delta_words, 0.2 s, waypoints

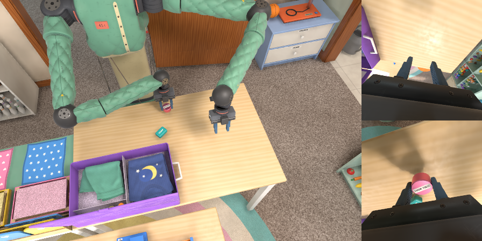R -146 1213 828, 5 97 -24, 98 0 19, 47. L 139 1055 583, 5 97 -24, 98 0 20, 47. Base. Camera 2048, -5 85 52, 100 5 0

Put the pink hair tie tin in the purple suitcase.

R left 8 up 16 near 11 tipaway 0 close 5 L right 0 tipaway 0 B500500501
